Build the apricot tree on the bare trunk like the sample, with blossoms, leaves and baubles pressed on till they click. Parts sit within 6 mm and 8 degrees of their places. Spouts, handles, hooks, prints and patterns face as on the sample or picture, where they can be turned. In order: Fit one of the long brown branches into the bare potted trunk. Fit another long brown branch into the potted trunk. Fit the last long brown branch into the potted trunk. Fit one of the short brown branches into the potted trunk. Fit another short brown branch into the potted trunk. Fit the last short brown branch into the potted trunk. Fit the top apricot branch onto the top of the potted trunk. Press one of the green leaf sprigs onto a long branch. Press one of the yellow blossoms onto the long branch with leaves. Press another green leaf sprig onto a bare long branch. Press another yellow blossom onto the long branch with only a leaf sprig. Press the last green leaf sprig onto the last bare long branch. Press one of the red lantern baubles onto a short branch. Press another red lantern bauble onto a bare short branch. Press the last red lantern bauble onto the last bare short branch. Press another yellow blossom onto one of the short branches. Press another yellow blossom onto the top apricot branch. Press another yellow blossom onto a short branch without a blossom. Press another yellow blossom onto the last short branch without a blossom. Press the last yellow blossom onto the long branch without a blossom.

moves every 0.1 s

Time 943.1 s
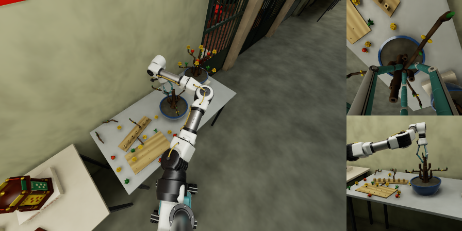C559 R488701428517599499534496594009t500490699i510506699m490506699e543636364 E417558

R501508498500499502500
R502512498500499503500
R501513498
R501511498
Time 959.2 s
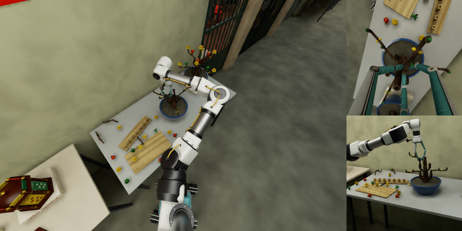C558 R492692416507600505438500579009t500492698i508504698m487507697e557623352 E417558

Rt501511496
R500502499t501513495i481490491m519489492
R500505499t501514495i480490491
R500506499t501514495
Rt501514495m520489492
hold
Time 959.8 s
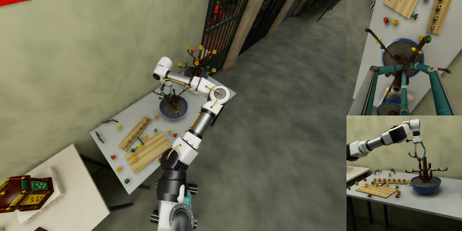C558 R492693417507600505438500579008t500492698i508504698m487507697e557623352 E417558

hold
hold
R500509499t501514495i479489491m521488491
R500515499t501515495
R500520499t501515495
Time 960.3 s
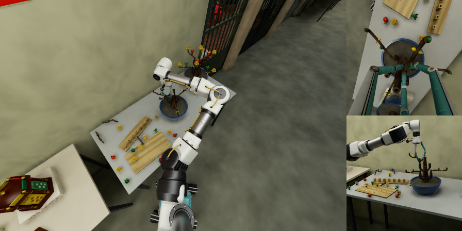C558 R492695417507600505438500579008t500492698i508504698m487507697e557624352 E417558

R500521500t501515495
R500518499499500500500
R500514499
hold
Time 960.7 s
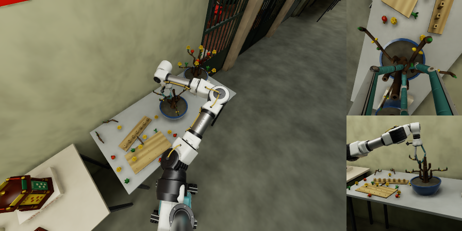C558 R492699417507600505438500579008t500492698i508504698m487507697e557624353 E417558

hold
R500508499
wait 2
R500503499
R500498499t501510496i485492494m517491493
